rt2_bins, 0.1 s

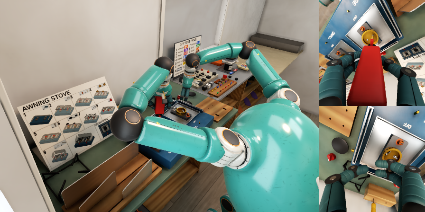R 529 -59 145, 11 -1 -99, -62 78 -8, 13, tips 0 -16 130, 12 15 130, -12 14 131. L 452 198 228, 25 -16 -96, 52 86 -1, 35, tips 0 24 144, 12 -28 146, -12 -28 146. Base. Camera -137 725 752, 62 -56 -55, -64 -76 5

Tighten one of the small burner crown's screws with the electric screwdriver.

0 137 116 137 129 131 122 228 128 128 128 128 128 128 128 128 128 128 127 133 128 128 128 215 128 128 128 128 128 128 128 128 128 128 128 128
